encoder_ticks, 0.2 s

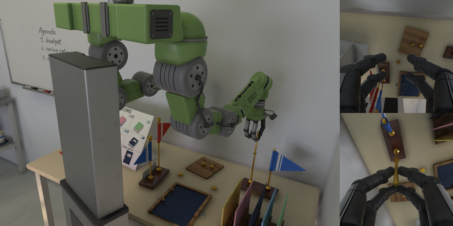R joints -6 22 38 53 60 -149 -116, 601 -144 267, 0 -1 -100, -100 -4 0, 2, tips 18 -9 147, 18 9 147, -18 7 146, -18 -5 146. L joints 0 0 87 27 119 149 -130, 547 195 334, 0 0 -100, 35 -94 0, 34, tips 18 25 147, 18 -25 146, -18 -25 146, -18 25 146. Torso joints 835. Base. Camera -428 -737 815, 62 70 -36, 75 -66 2
1978,2294,2485,2653,2732,356,734,2,18,-9,147,18,9,147,-18,7,146,-18,-5,146,2044,2044,3037,2351,3404,3742,571,34,18,25,147,18,-25,146,-18,-25,146,-18,25,146,835,0,0,2048

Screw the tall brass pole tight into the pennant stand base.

1980,2301,2515,2597,2702,394,929,0,18,-1,143,18,-3,141,-18,-3,141,-18,6,141,2044,2044,3037,2351,3404,3742,571,35,18,25,147,18,-25,147,-18,-25,147,-18,25,147,836,0,0,2048
